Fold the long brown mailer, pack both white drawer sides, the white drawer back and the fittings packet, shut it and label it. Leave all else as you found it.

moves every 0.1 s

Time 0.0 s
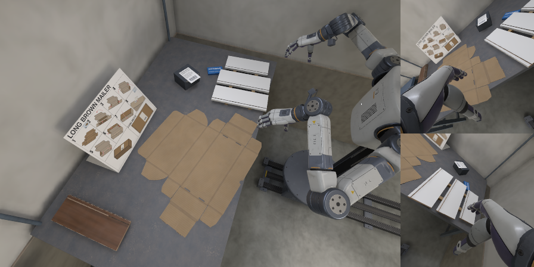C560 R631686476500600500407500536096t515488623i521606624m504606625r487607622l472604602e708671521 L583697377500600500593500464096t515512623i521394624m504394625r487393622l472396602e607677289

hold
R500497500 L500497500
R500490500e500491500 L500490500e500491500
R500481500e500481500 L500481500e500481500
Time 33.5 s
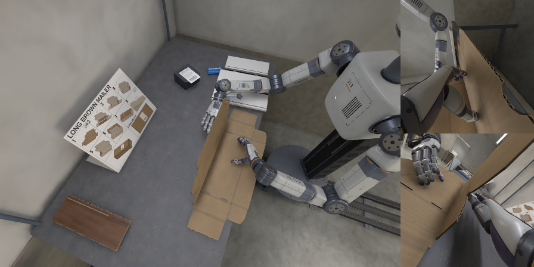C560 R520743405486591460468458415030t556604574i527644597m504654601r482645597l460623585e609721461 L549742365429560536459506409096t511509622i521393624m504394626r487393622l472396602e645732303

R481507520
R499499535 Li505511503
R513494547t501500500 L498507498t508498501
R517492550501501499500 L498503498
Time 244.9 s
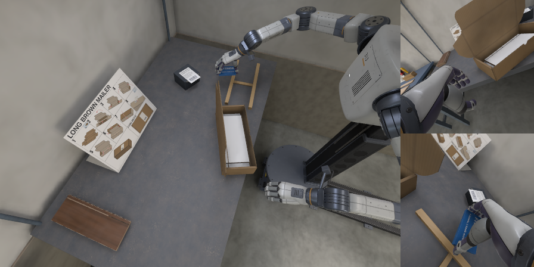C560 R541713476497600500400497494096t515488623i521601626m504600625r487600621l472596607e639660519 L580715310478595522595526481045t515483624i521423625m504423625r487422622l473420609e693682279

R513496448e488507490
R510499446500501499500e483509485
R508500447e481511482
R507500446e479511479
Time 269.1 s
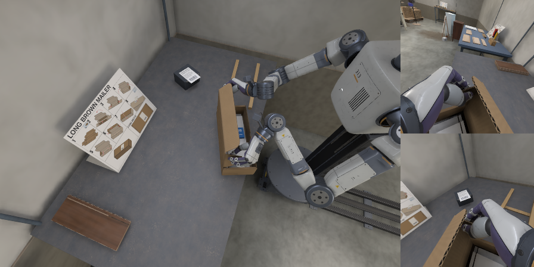C560 R529697423425566493491500600000t515541624i520553625m505552626r488552621l472551609e609706461 L533697337424566500500500600000t514462624i519450625m503449625r488449622l471450609e616704305

R500500493500516500500t502523490i500489495m500492496e505512450 L498500505500483499500t503476490i501513495m501505498r500503499e501521558
R500500497500503500500t501508498i500496499m500497499r500499500e512515471 L500501501500496499500t501492497i501504498m500502499r500501500l500501500e511520535
R501500502500489500500t500499500i500501500m500501500r500501500l500501500 L501501496500511500500t500501500i500499500m500499500r500499500l500499500
R500500505500481500500t500497500i500503500m500503500r500504500l499503500 L500501493501519500500t500503500i499496500m500497500r500496500l500497500
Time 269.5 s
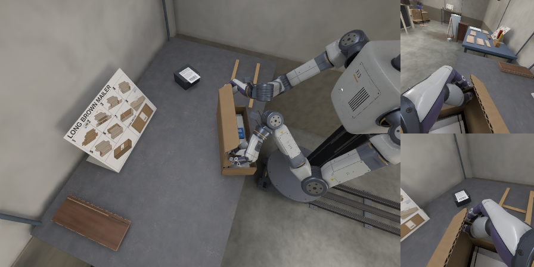C560 R529697423425566492490500599000t515539625i520555625m505554626r487553622l472551609e613711452 L533697337425566501501500600000t515463624i519448625m503448625r487449622l472450609e619711317

R498501505500479500500t500495500i500505500m500505500r500506500l500505500 L499501493501521500500t500505500i499495500m500495500r500497499l500495500
R497501506499479500500t500485499i500511499m500518501r500511500l500519500 L498500494501521500500t500515500i499483500m499486500r500483500l500476499
R498500506499480500500t500487500i501514500m499513499r500508499l501520500 L499500495501520501500t500512500i501486500m501488500r501486500l501477499
R498500506499480500500t500491500i501509501r500509500l502516499e511499532 L499500494501520501500t500507500m501489500e517497468
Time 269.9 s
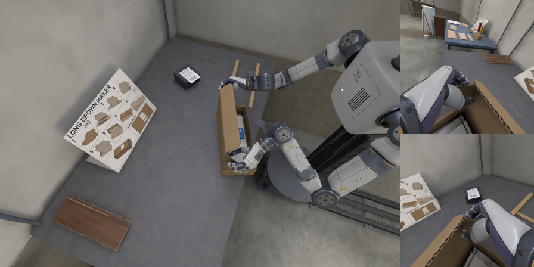C560 R529697424431566470461501592027t515526624i520567625m505569626r487564621l472570609e618713463 L533697336428566523530499595026t515476624i519433625m503435625r488434622l472428609e626713306

R498500506500479500500i501504501m499501499r500506500l501506499 L498500494500521500500i502497500r500496500l501497500
R497500506500479500500l500499500 L497500493500521500500t500499500l500503501
R497500506499481500500 L497499494501519500500
R498500504499488500500 L499499497501512501500
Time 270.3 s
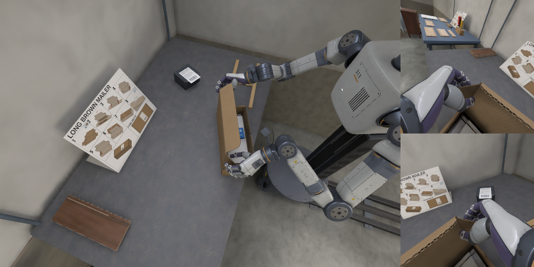C560 R528697426442566452437502578029t515525625i521568626m504569625r487569621l473571609e622711476 L532697334438566542555498584028t515475624i521432625m504432625r487431622l473429609e632710294

hold
L500500500500501500500
hold
hold
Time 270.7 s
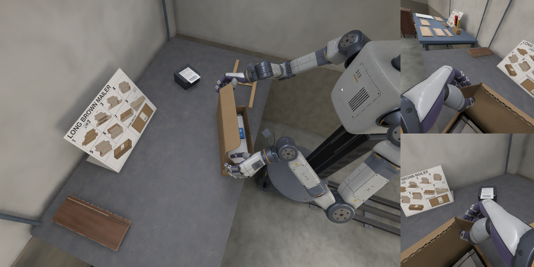C560 R528697426443566451436502577029t515525625i521568626m504569625r487569621l473571609e623711478 L532697334438566544556498583028t515475624i521432625m504432625r487431622l473429609e633710292

R509487510500497500500 L511488490500503500500
R518476521500493500500 L520477481500507500500
R517475526500484500500e513483542 L519475476500516501500e520480460
R509483523500475501500e517478548 L511482478500525501500
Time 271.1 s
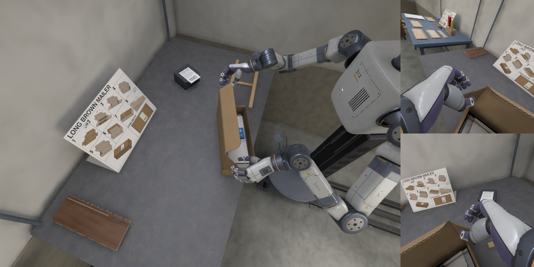C560 R534689433451566443425502566029t515525625i521568626m504569625r487569621l473571609e626707487 L539689327446565553569499573028t515475624i521432625m504432625r487431622l473429609e638706283

R502486523500470501500 L505486478500530501500
R499488521499469501500t500495500i500505500m500505500r500506500l500506500 L502488479501531501500t500506500i500494500m500494500r500493500l500494500
R492491517499472501500t500485500i500515500m500515500r500516500l500515500 L495491482501529501500t500515500i500484500m500485500r500485500l500485500
R485496513499474501500 L487495486501526501500r500486500
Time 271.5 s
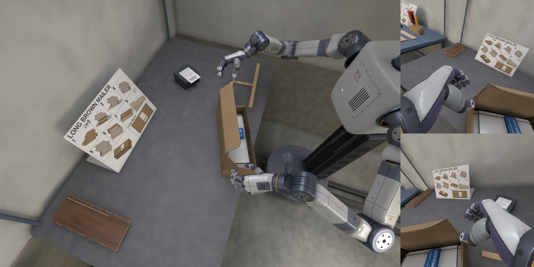C560 R533685440478565427405501530046t515516625i521578626m504578626r487579622l473581609e631697503 L539685320471565571592499538047t515484624i521422626m504422625r487421622l473419610e645694268

R480499510499476500500 L481499489501524501500
R478500509499476500500l500503500 L479501490501524500500m500497500
R479501508500476500500 L480500490500524500500
R481501506500477502500 L482500492500523502500
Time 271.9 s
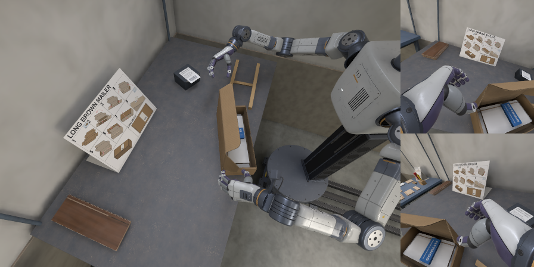C560 R526685444505564424400501495059t515510625i521583626m504584625r487584621l473587609e622691502 L532685316497564577600499504059t515490624i521416625m504417625r487416622l473414609e634689269

R484503502500479509500 L484503496499521509500
R486507498500481516500 L486507501499519516500
R487509496499482520500 L487509503499518520500
R487508496499483520500 L487509503498517521500
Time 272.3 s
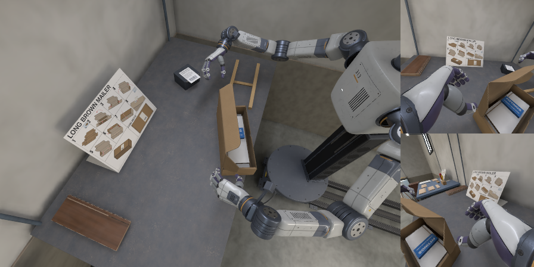C560 R520687443511565425408479468059t515510625i521583626m504584625r487584621l473587609e614690494 L526688316504565576595521477059t515490624i521416625m504417625r487416622l473414609e624689277

R487510495499483520500 L486509503498517521500
R488509495500484519500 L487509503499516519500
R492506497500490513500 L492506502499510512500
hold
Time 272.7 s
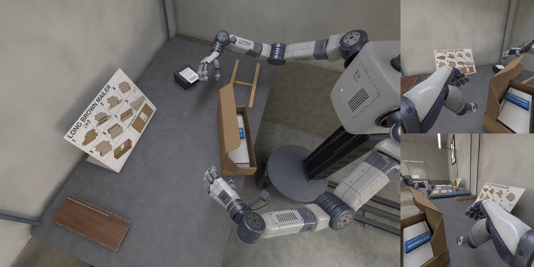C560 R516691442510567427422460452059t515510625i521583626m504584625r487584621l473587609e607690486 L522691317503567574583540460059t515490624i521416625m504417625r487416622l473414609e616689284

L501499500
L501499500500500500500
hold
L499501500
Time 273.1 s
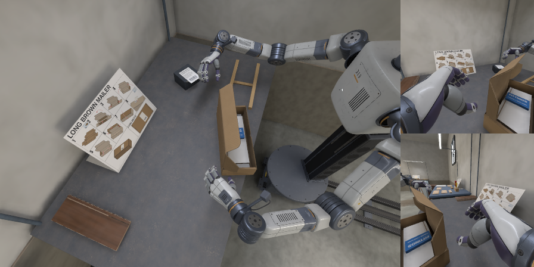C560 R516690442510567427422460452059t515510625i521583626m504584625r487584621l473587609e607690486 L522690317503567574582540460059t515490624i521416625m504417625r487416622l473414609e616689284

hold
hold
R501499501 L501499500
hold
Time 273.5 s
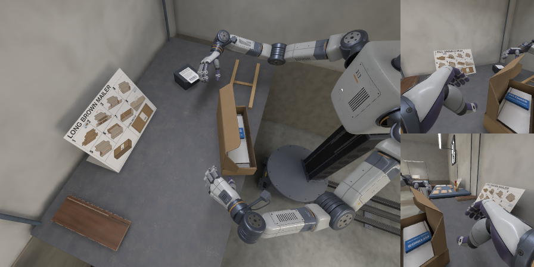C560 R516690442510568427422460452059t515510625i521583626m504584625r487584621l473587609e607690486 L522690317503567574582540460059t515490624i521416625m504417625r487416622l473414609e616689284

hold
hold
R508508491 L504508509500501500500
R516515482500501500500 L507516519
R517517474 L508517527500501501500
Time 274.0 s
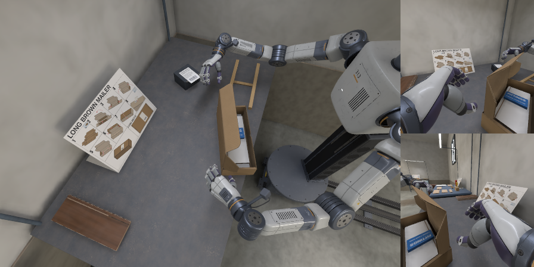C560 R519694438510568427421460453059t515510625i521583626m504584625r487584621l473587609e610694487 L523694321504567574582540459059t515490624i521416625m504417625r487416622l473414609e618692285

R514511471500501501500 L509511528500501501500
R517506471500501502500 L514506528500501501500
R520502475 L518502524500501502500
R519500481499500502500 L517499519500500503500
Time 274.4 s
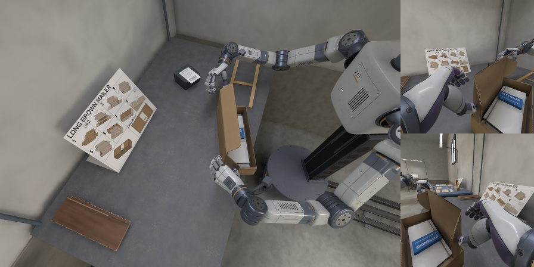C560 R526697427507568427421459454059t514510625i521583626m504584625r487584621l473587609e617701486 L529697332503568574581542458059t514490624i521416625m504417625r487416622l473414609e623698286

R514500485499500503500 L513499516500500503500t501500500
R509500486500500503500 L508500515500500502500
R508501486500500503500 L507501514500500503500t502500500
R511502491499500507500t502500500 L510502509500500507500
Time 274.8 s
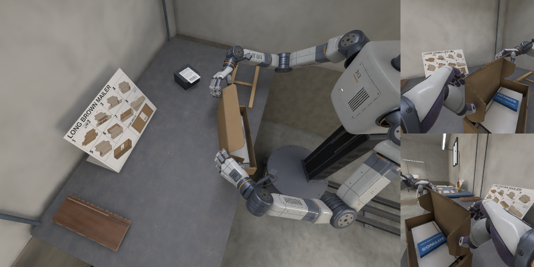C560 R531697421504568427423455454059t513510624i521583626m504584625r487584621l473587609e620704486 L533697338500568573579545458059t514491624i521416625m504417625r487416622l473414609e627702287

R515503497499500512500t503500500 L514503504500500512500t503499500
R517504500499500515500 L517505501500500515500t503499501
R517505500500500516500t503500500 L517506501500500516500
R516507500499500516500t503500500 L516507501500500516500
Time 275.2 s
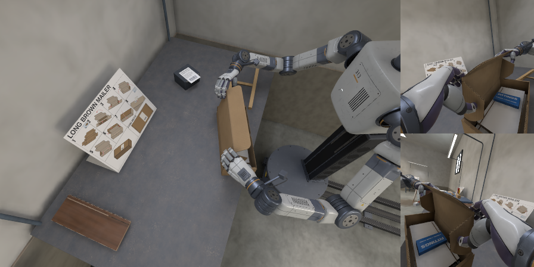C560 R536698420491567427434441454059t514510624i521584626m504584625r487584621l473587609e629710486 L539698339487567573569559458059t515490625i521415625m504417625r487416622l473414609e636708287

R515508500499500515500 L516508501500500515500i501501500
R516510500499500513500t503500500 L516510501500500513500
R517512500500499512500t503500500 L516512501500500512500t502501500i501502500
R516515499500499510500 L516515502500501510500
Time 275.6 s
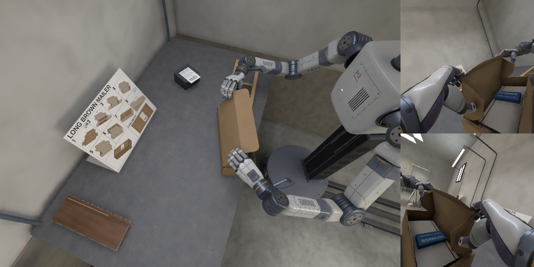C560 R542702421478564426447428455060t515509624i521585625m504584625r487584621l473587609e639716484 L544702339473563573555572458059t515490625i521415625m504417625r487416622l473414609e645715290

R515517499500500509500 L515517502500501509500i500503500
R513519499499500509500 L513519501500500508500
R512519500499500509500 L512519501500500509500
R510520500500500509500i501498500 L511520501500500510500t501500499i500503500
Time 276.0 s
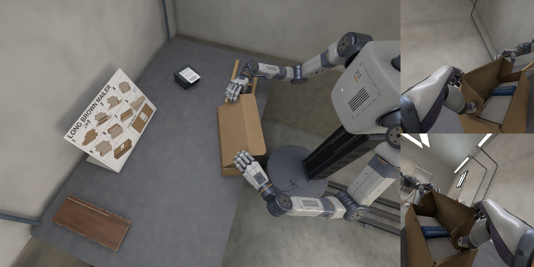C560 R548709421469559426457422455060t516510624i521585625m504584625r487584621l473587609e648721479 L550709340465559573545578458059t515490625i521415625m504417625r487416622l473414609e653720295

R508518500500500509500i501497500 L508519501500500509500i500504500
R505512499500500506500t501500501 L505513501500500506500
hold
R500501499
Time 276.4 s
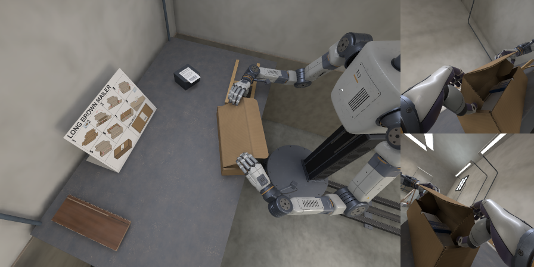C560 R550713421464557426464418455060t516509625i522584625m504584625r487584621l473587609e652724476 L552714340460556573537582458059t515491624i521416625m504417625r487416622l473414609e657723299

Rt501501500i499497500
R500501500500500499500i499498500m500499500r500495500l500495500 L499500499t502500501
R500499501503501494500t500505500i499496500m500498500r500494500l500494500 L494495492
R501496502507503488500t500506500 L488488485498501500500t502499501i499503500e486490487
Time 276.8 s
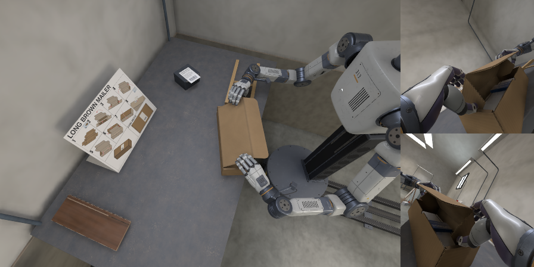C560 R550713421467561428459422453058t515511625i521585625m504583626r487580621l473581609e652723478 L551712338460556573538582457059t516491625i521418625m504417625r487416622l473414609e656722298

R502494501509504484500i500495500m500498500r500497500l500497500 L480483485492503499500t500499500i499501500e473481478
R503495500510503484500r500498500 L476481489486506498500t499499500i500498500
R503494500510502484500t501500500i500495500 L473481492483507498500
R503494500510502484500t501499500i500496500 L471483495482508498500t499500500
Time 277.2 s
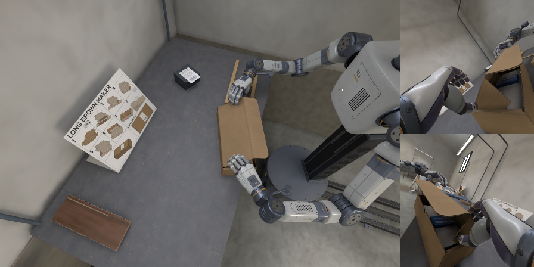C560 R552711422480576439441440445055t514513625i521585625m504581626r487577621l473579609e648716489 L541706333468570563535571439058t516490625i521417625m504417625r487416622l473414609e642713289

R504494500509503483500t501498500 L471488503481508498500i500499500
R504494499507505483500i500497500 L472493512481507498500
R504493499507505483500t502499500 L474500520482507498500
R505492498507505484500 L476503524482507499500
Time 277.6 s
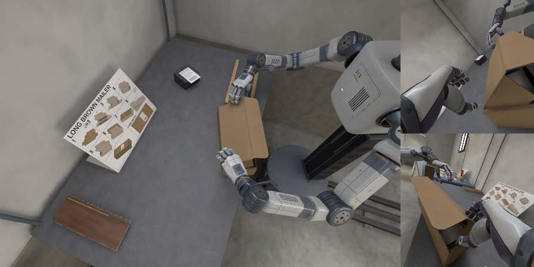C560 R554709421496585448426463444057t515511625i521584625m504583626r487577621l473579609e641710494 L530704338476586546529551419059t515490625i521416625m504417625r487416622l473414609e624700289

R505491498507504484500t500499500m500499500 L477505526481507499500
R504491498508504483500i500499500m500501500r500507500l500507500 L477506525482507498500
R503490498508503483500 L478506526482508498500
R501491498508502483500m500501500 L479508527482508498500
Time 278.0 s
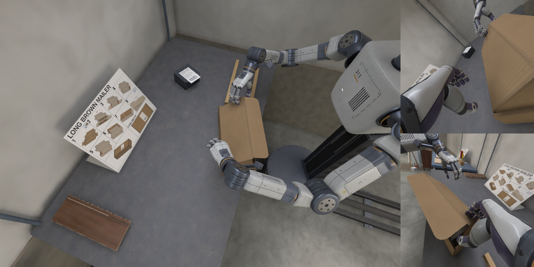C560 R556705421514589458417488446059t515511625i521584625m504585626r487583622l473586609e631704496 L520708348483596524520527406059t515490625i521416625m504417625r487416622l473414609e608690297

R501491498508502483500m501500499 L483511528481508499500
R501491497509502484500 L489515528482507499500
R502492489509503487500 L497522529485506499500
R503494479509506491500m500497500 L504529530489504499500
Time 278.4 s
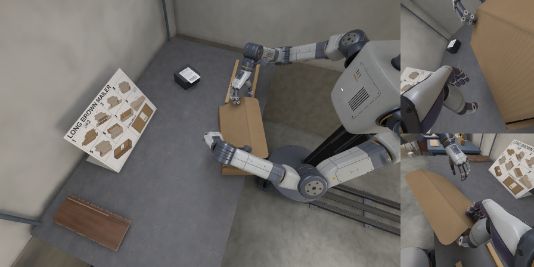C560 R557702419531589468414512450060t513509625i521583625m504586625r487584621l473586609e619698492 L517715359486599502511504401059t515490625i521416625m504417625r487416622l473414609e599683308

R504497472509510497500m500497500 L508539527
R504499467509513501500t503502500 L508543521
R504499465510515503500t504504500 L506531511
R503499464510515503500t505505500 L502512504
